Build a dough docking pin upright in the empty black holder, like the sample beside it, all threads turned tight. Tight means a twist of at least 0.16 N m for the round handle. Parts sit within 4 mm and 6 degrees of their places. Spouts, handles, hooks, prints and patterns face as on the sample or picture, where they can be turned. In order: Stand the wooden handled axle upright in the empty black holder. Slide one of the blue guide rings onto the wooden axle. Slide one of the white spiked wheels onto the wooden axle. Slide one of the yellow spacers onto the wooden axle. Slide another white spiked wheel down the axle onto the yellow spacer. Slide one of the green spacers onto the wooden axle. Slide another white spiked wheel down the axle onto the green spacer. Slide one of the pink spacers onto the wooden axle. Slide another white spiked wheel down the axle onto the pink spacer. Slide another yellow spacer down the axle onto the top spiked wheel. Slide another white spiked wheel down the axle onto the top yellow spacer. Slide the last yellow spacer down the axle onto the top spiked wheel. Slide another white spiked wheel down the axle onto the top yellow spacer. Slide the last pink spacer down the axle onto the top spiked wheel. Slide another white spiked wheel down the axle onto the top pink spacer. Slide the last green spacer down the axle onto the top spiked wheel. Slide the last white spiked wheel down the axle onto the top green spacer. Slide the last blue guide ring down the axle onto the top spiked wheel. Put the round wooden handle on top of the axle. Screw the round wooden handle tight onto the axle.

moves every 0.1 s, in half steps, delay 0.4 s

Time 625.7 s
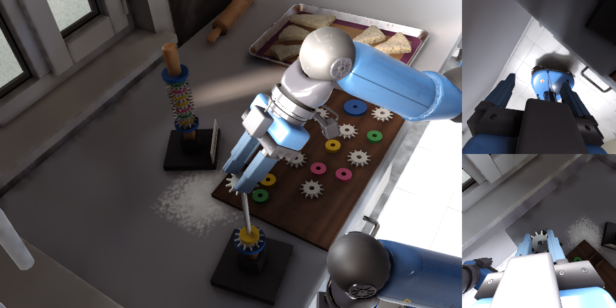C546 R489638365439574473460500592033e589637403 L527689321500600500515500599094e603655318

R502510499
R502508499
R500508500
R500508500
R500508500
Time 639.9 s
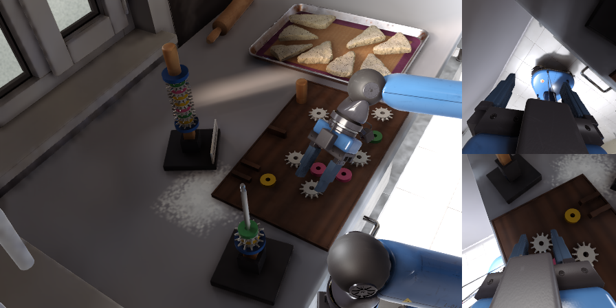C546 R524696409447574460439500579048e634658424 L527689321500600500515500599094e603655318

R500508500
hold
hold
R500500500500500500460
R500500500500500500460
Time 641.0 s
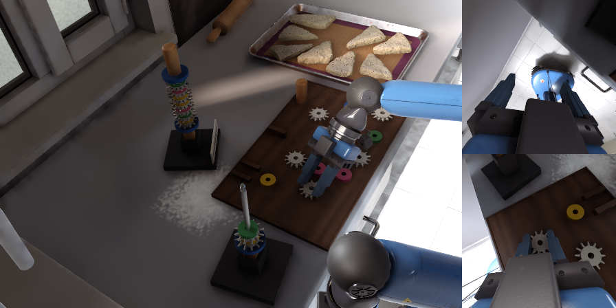C546 R524701409447574460439500579034e634658424 L527689321500600500515500599094e603655318

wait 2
R499474498
R497444495
R485422481500504500500
R472412465500508500500
R463410454500510500500
R460412449498510501500
R458412450498510501500
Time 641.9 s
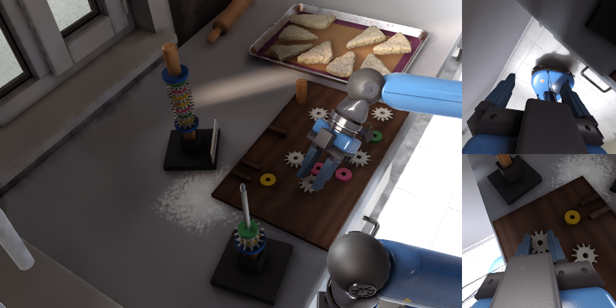C546 R523693408447574460440500580034e634658424 L527689322500600500515500599094e603655318

R458412450500510500500
R460412449500510500500
R461414451500510500500
R459414452500510500500
R458414450500510500500
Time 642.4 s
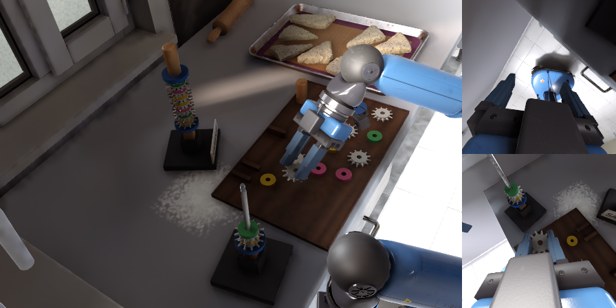C546 R512668395443574465448500585034e621656422 L527689321500600500515500599094e603655318

R457418446500510500500
R455428443500508500500
R452456438500506500500
R452486438
R465502453
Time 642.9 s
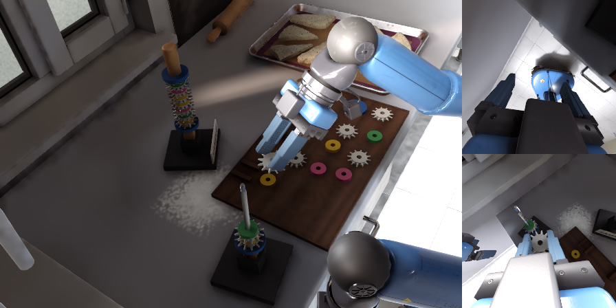C546 R501644381440574471457500590034e602648414 L527689321500600500515500599094e603655318

R480506472
R492506490
hold
R501500502
hold
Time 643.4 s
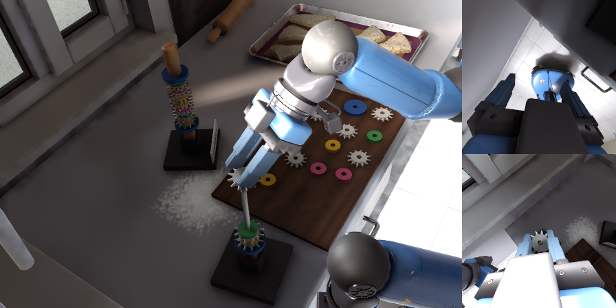C546 R489637366439575474460500592034e589637404 L527689321500600500515500599094e603655318

R500500500
R500504500
R500508500
R500512500
R500512500
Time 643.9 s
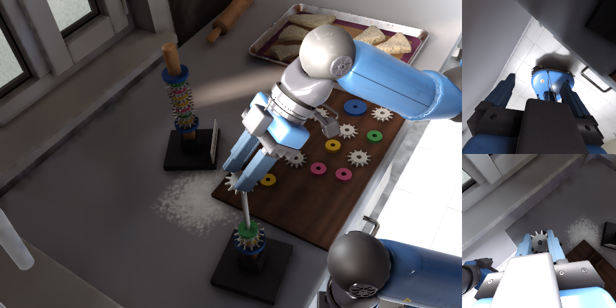C546 R489637365439574473460500592034e588636403 L527689322500600500515500599094e603655318

R503510501
R503510501
R500510500
R500510500
R500510500
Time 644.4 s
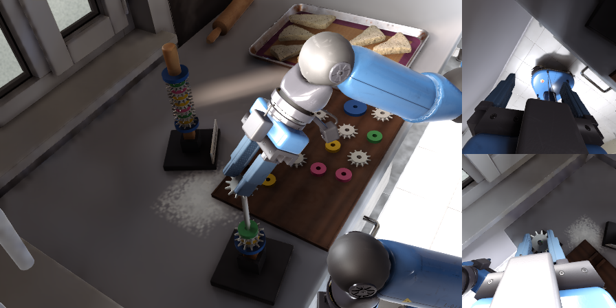C546 R489640365439574473460500592034e589637403 L527689321500600500515500599094e603655318

R500510500
hold
hold
hold
hold
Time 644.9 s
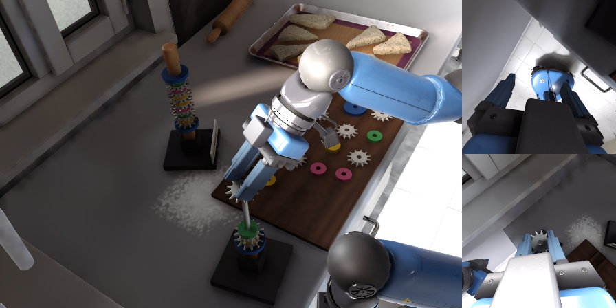C546 R489643365439574473460500592034e590638404 L527689321500600500515500599094e603655318

R500526500
R500554500
R503574501
R503580501
R500572500
R500558500
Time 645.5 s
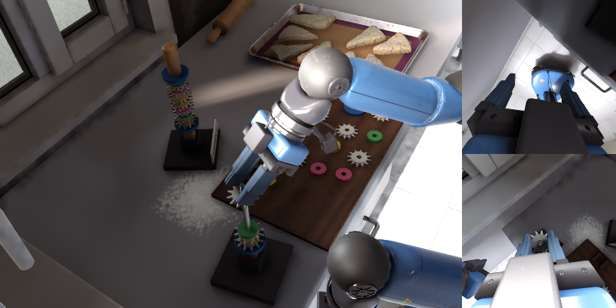C546 R489648365439575473460500592034e591639404 L527689321500600500515500599094e603655318

R503538501
R503522501500500500514
hold
R500502500
hold
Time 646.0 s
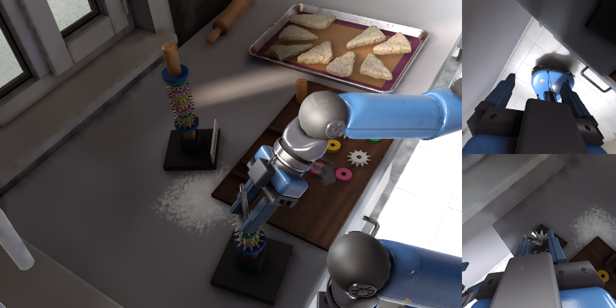C546 R489667365439575473460500592034e597644406 L527689321500600500515500599094e603655318

hold
hold
hold
hold
R517482506
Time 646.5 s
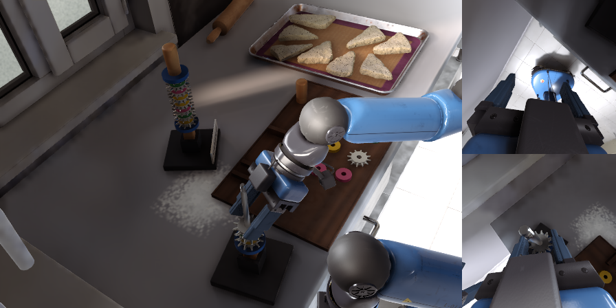C546 R489668365439575473460500592048e598644406 L527689321500600500515500599094e603655318

R537470516
R560484533
R576502550
R578518562
R573530569
R566538573
R563540573
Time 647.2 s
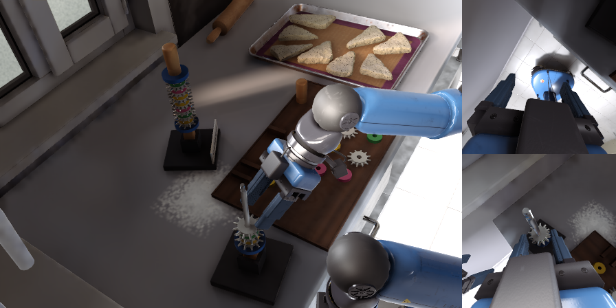C546 R496665369439574473460500592048e604648409 L527689321500600500515500599094e603655318

R563540573
R565540572
R565538572
R565538572
R565540572
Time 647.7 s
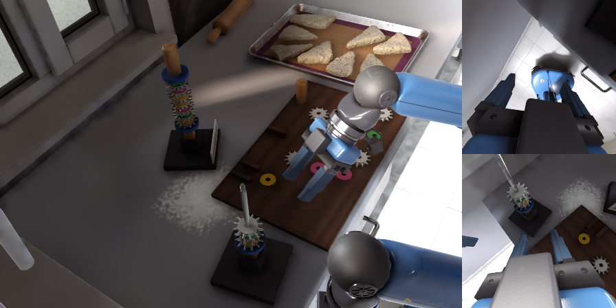C546 R516672388439574473460500592048e625657419 L527689322500600500515500599094e603655318

R561544569
R549550555500500500500
R536554540
R520544523
R508530510
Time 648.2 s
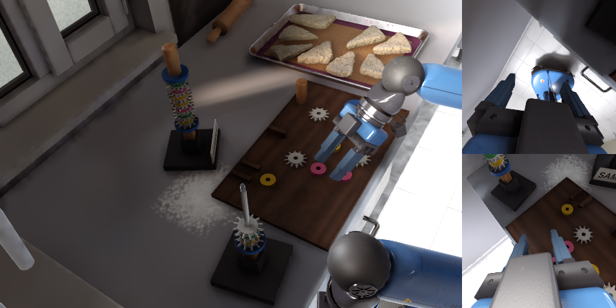C546 R534684408439574473460500592048e648659423 L527689322500600500515500599094e603655318

R504516503
hold
hold
hold
R499512498
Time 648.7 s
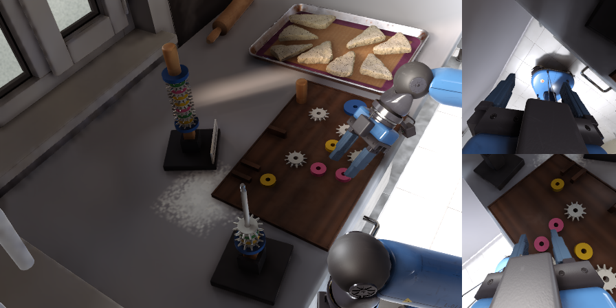C546 R542696418439574473460500591048e657658421 L527689321500600500515500599094e603655318

R497524499
R498522501
R500516500
hold
R502502499
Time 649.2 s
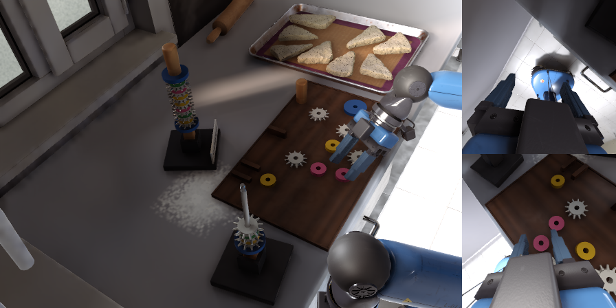C546 R543698418439574473460500591048e657658421 L527689321500600500515500599094e603655318

R502500499500500500460
R500500500500500500460
R500500500500500500460
hold
R500500500500500500460
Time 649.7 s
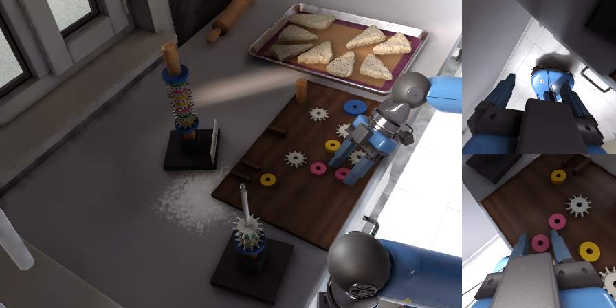C546 R542701418439574473460500592048e657658421 L527689321500600500515500599094e603655318

R500498500500500500490
R501498502500500500490
R500500500500500500490
R500500500
hold
hold
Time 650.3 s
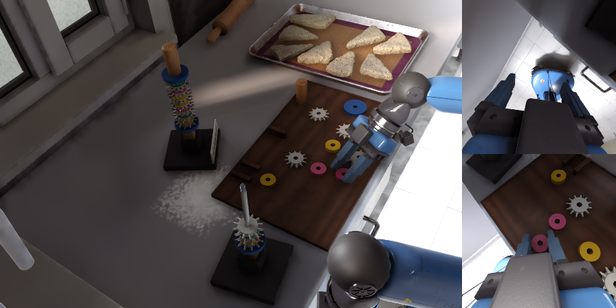C546 R542701418439574473460500592035e657658421 L527689321500600500515500599094e603655318

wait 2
R499474498
R493446492
R476428477
R460420461
R449422448
R441426443
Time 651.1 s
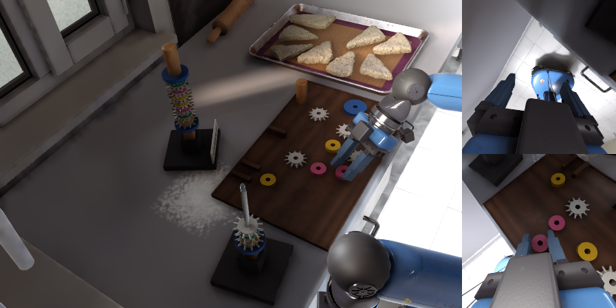C546 R542697418439574473460500592035e657658421 L527689322500600500515500599094e603655318

R441428443
R443426442
R443426442
R444426444
R444428444
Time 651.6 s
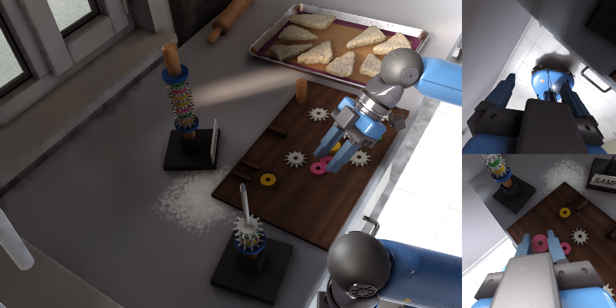C546 R529676405439574473460500592035e643659423 L527689321500600500515500599094e603655318

R441428443
R441428443
R443426442
R443428442
R441436443
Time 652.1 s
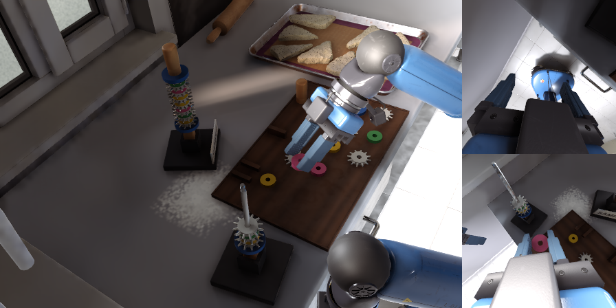C546 R513656389439574473460500592035e619655418 L527689322500600500515500599094e603655318

R440458442
R443482442
R459500459
R476506477
R491506491
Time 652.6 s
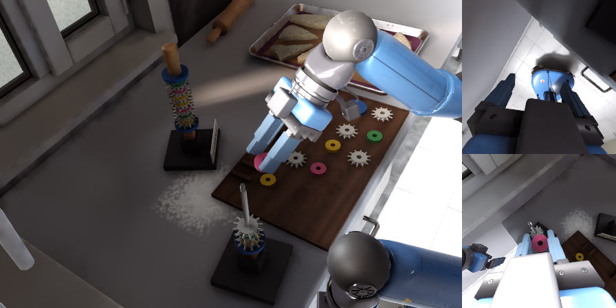C546 R497637373439575473460500592035e596643409 L527689321500600500515500599094e603655318

R499502498
hold
hold
hold
R500504500
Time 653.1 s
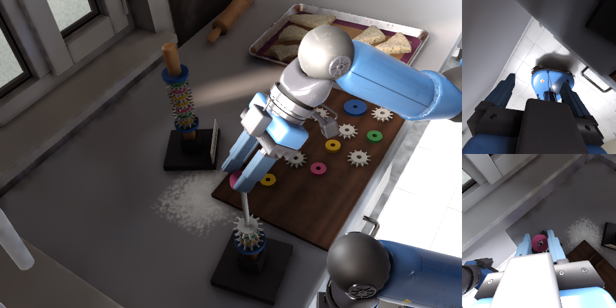C546 R488637365439574473460500592035e588636403 L527689321500600500515500599094e603655318

R501508502
R501508502
R501508502
R502510499
R502510499
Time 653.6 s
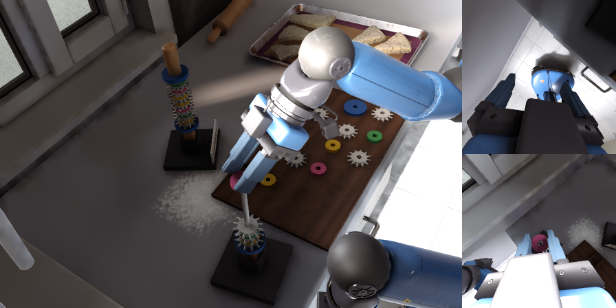C546 R489638365439574473460500592035e589636403 L527689321500600500515500599094e603655318

R500508500
R500508500
R500510500
R502510499
R503508501
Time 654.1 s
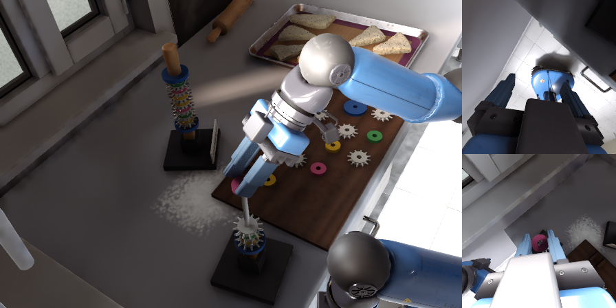C546 R489641365439574473460500592035e590638404 L527689321500600500515500599094e603655318

R501508502
hold
hold
hold
hold
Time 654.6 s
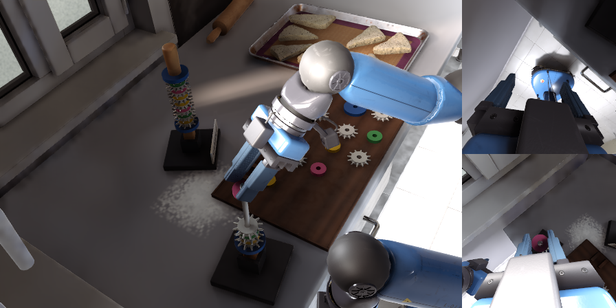C546 R489644365439574473460500592035e591638404 L527689321500600500515500599094e603655318

hold
R502498499
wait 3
R500522500
R500548500
R500568500
R500576500
R500566500
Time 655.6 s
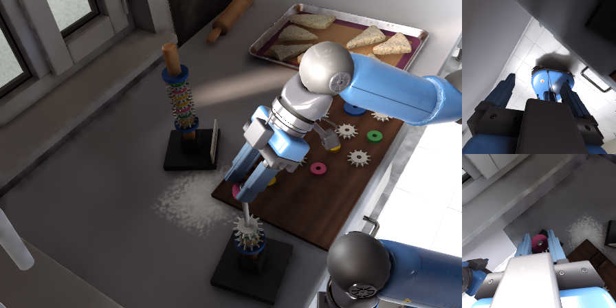C546 R489644365439574473460500592035e591639404 L527689321500600500515500599094e603655318

R503550501
R503532501
R502520499500500500513
R500508500
hold
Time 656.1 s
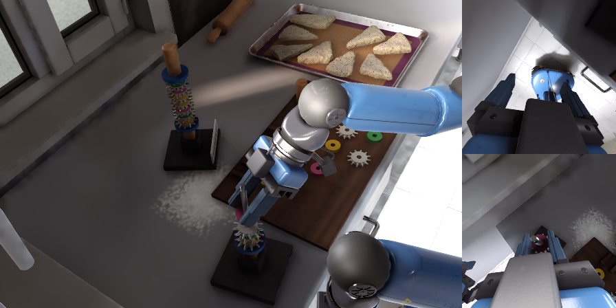C546 R489661365439574473460500592035e596643406 L527689321500600500515500599094e603655318

hold
hold
hold
hold
hold
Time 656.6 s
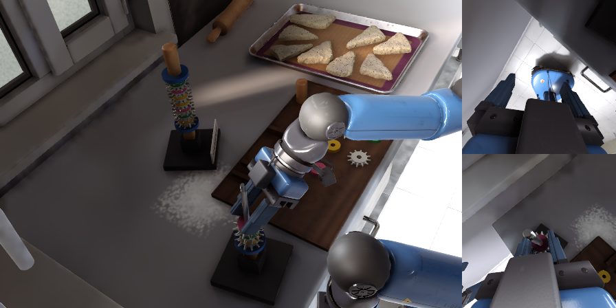C546 R489666365439574473460500592042e598644406 L527689321500600500515500599094e603655318

R517484506
R539470517
R563482536
R580502554
R581518567
R575528573
R569534576
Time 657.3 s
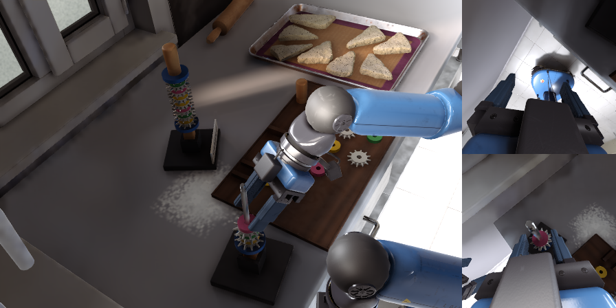C546 R493663367439574473460500592048e600646407 L527689321500600500515500599094e603655318

R568536577
R568536577
R569536576
R569534576
R568534577
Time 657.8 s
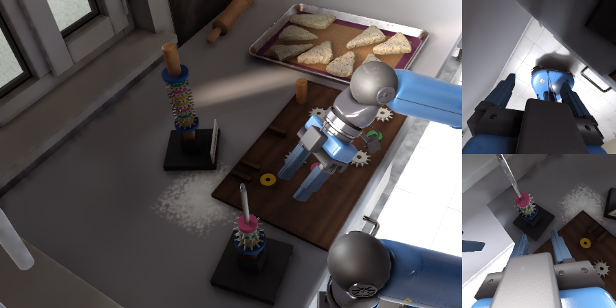C546 R514668385439574473460500592048e621656417 L527689322500600500515500599094e603655318

R567534575
R567534575500502500500
R567536575
R565538572
R555546561
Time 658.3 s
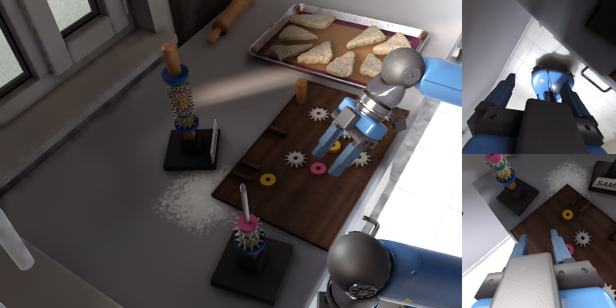C546 R533677406439574473460500591048e644659423 L527689321500600500515500599094e603655318

R542554547
R524546528
R509532511
R501516502
R500504500
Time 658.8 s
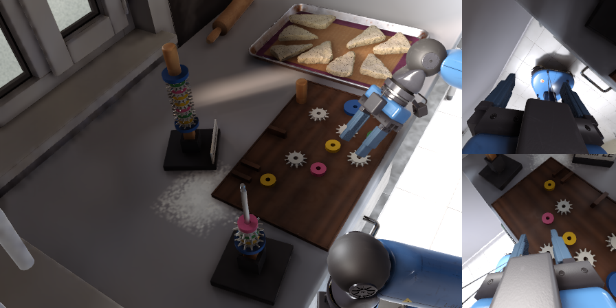C546 R550688426438574473460501592048e661657418 L527689321500600500515500599094e603655318

hold
hold
R500512500
R500524500
R502524499
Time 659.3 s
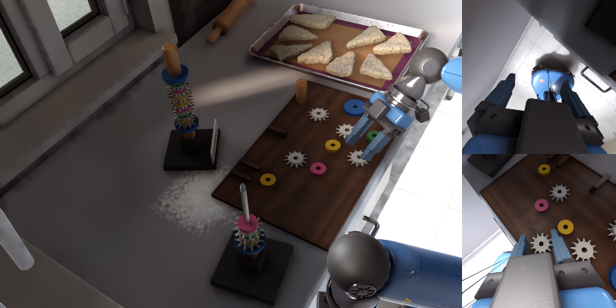C546 R553696430439574473460500592048e663657416 L527689321500600500515500599094e603655318

R502516499
R500508500
hold
hold
R501500502500500500460
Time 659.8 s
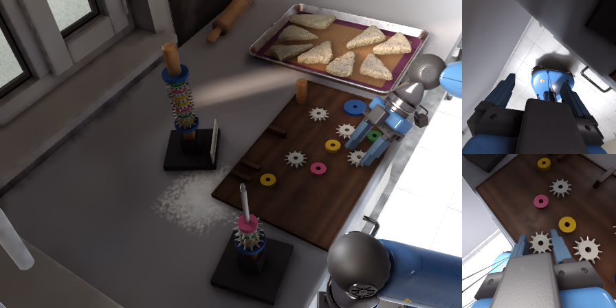C546 R554700430439574473460500592048e664657416 L527689321500600500515500599094e603655318

R500500500500500500460
R500500500500500500460
R500500500500500500461
hold
hold
hold
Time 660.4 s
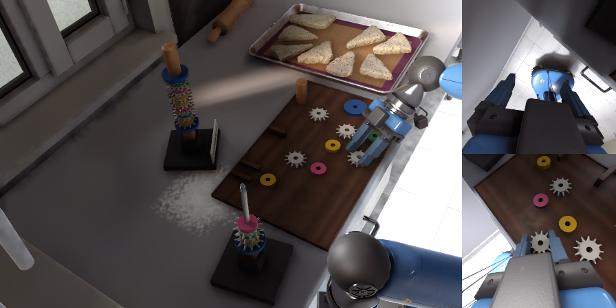C546 R553701430439574473460500592034e664657416 L527689321500600500515500599094e603655318

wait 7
R499474498
R493446492
R474430473
R454426454
R441428443
R438434438
R437436436
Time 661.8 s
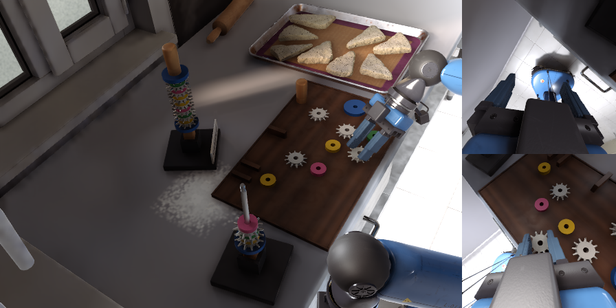C546 R553695429439574473460500592034e663657416 L527689322500600500515500599094e603655318

R438434438
R438434438
R438434438
R438434438
R438436438500498500500
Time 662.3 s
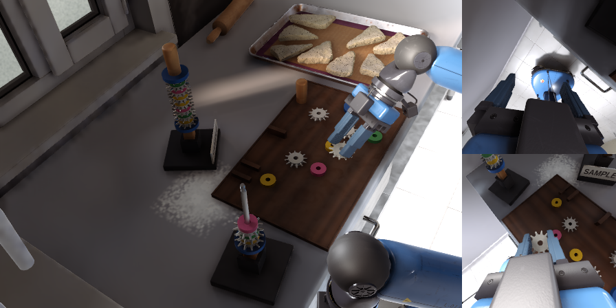C546 R538676414439574473461500592034e649659423 L527689322500600500515500599094e603655318

R438436438
R438434438
R438434438
R437436436
R437438436
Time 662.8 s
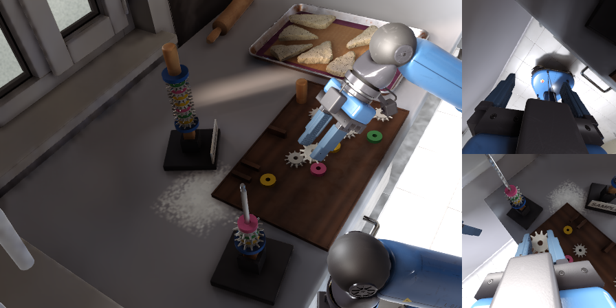C546 R520658397439574473460500592034e624656420 L527689321500600500515500599094e603655318

R436446435
R437470436
R442492441
R458504457
R475508475
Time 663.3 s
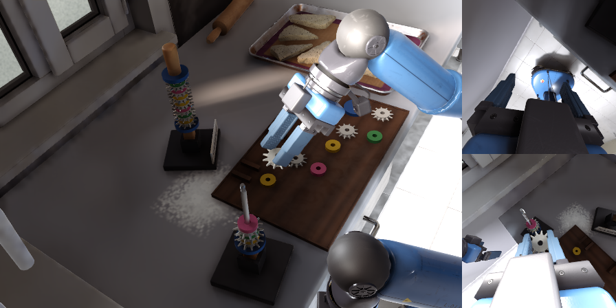C546 R503640379439574473460500592034e599646411 L527689321500600500515500599094e603655318

R491506491
hold
hold
hold
hold
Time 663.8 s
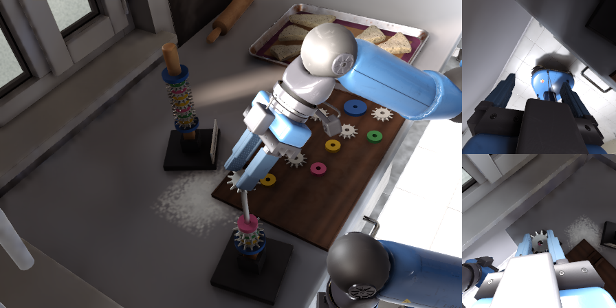C546 R489637365439574473460500592034e589637403 L527689321500600500515500599094e603655318

R500504500
R500508500
R500510500
R501510502
R501512502
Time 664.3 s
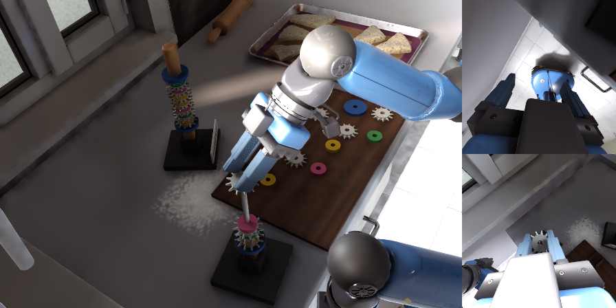C546 R489637365439574473460500592034e589637403 L527689321500600500515500599094e603655318

R500512500
R500510500
R500510500
R500512500
R502510499
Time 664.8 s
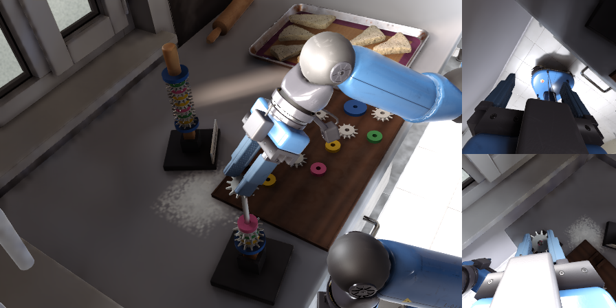C546 R489640365439574473460500592034e590638404 L527689321500600500515500599094e603655318

R503504501
hold
hold
hold
R500522500
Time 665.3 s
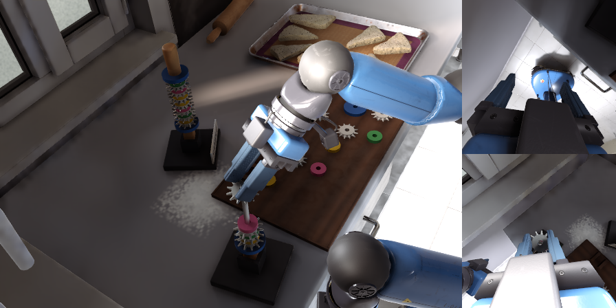C546 R489643365439574473460500592034e591639404 L527689321500600500515500599094e603655318

R500546500
R500562500
R500568500
R500558500
R502544499
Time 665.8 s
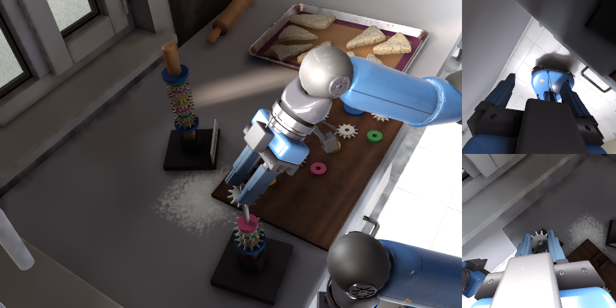C546 R489647365439574473460500592034e592639404 L527689321500600500515500599094e603655318

R502528499
R502516499500500500514
R500508500
hold
hold
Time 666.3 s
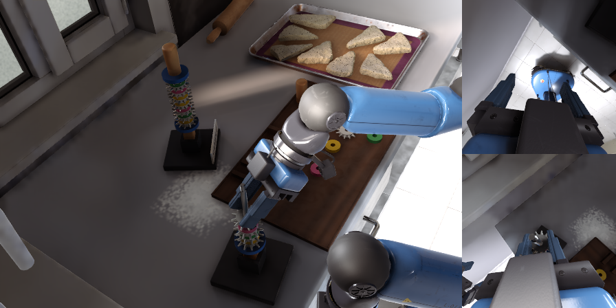C546 R489662365439574473460500592034e596643406 L527689321500600500515500599094e603655318

hold
hold
hold
R517482506
R535472517
